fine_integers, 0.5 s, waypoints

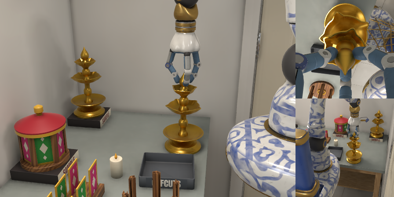R 370 -148 233, 0 0 -100, -98 22 0, 24, tips 0 -20 146, 18 11 146, -16 11 146. Base. Camera 237 842 555, 23 -91 -36, -97 -24 -2
36980,-14803,23317,-19622,24530,-40,2399,0,-1985,14621,1772,1086,14569,-1590,1103,14616,0,0,0

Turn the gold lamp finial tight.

36974,-14804,23329,-23337,21021,-32,3488,0,-2568,14625,2322,1369,14589,-2274,1459,14633,-10,-8,-4
